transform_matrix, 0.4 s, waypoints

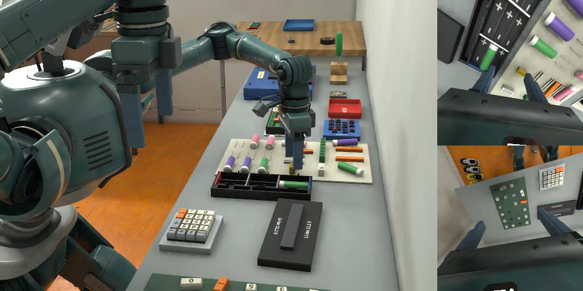R 319 -264 327, 0 0 -100, 0 100 0, 110. L 469 231 58, 0 0 -100, -33 94 0, 62. Base. Camera 564 -907 577, -21 89 -39, 98 22 -4
right matrix: -1.000 0.000 0.000 0.319 0.000 1.000 0.001 -0.264 0.000 0.001 -1.000 0.327; gripper: 0.110
left matrix: -0.943 -0.333 0.002 0.469 -0.333 0.943 0.004 0.231 -0.003 0.003 -1.000 0.058; gripper: 0.062
base: 0.000 0.000 0.000

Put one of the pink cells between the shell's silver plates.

right matrix: -1.000 0.000 0.000 0.319 0.000 1.000 0.000 -0.264 0.000 0.000 -1.000 0.327
left matrix: -0.647 -0.763 0.002 0.462 -0.763 0.647 0.001 0.316 -0.002 -0.001 -1.000 0.058; gripper: 0.074
